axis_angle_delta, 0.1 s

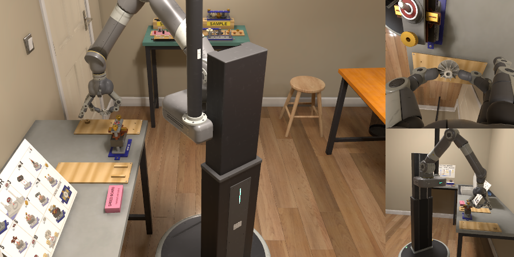R 512 277 964, 1 1 -100, 51 86 1, 41, tips 0 -36 159, 30 106 171, 0 28 160, -30 99 175. Base. Camera -1010 835 1863, 69 -49 -54, -58 -82 -1

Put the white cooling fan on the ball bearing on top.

position: -5.4 -0.1 2.9; rotation: -0.06 0.19 -0.98 2.6; gripper: 2.6; thumb: 0.0 0.4 -0.1; index: 0.0 -0.3 0.2; middle: 0.0 -0.7 -0.3; ring: 0.0 -0.3 0.1
base: 0.0 0.0 0.0
